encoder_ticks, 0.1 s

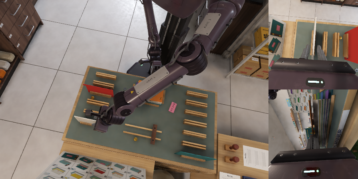R joints -21 2 -49 77 8 25 -100, 312 169 56, 74 66 -9, -7 -5 -100, 0. L joints 80 11 -123 39 -28 28 78, 696 79 105, 24 -43 -87, -87 -49 0, 26. Torso joints 905. Base. Camera 770 323 988, -34 -22 -91, -65 76 6
1809,2074,1488,2928,2134,2332,910,0,2955,2172,652,2490,1733,2370,2939,26,905,0,0,2048

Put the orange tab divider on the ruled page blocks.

1808,2075,1488,2929,2135,2332,910,8,2955,2171,652,2490,1733,2370,2939,0,905,0,0,2048
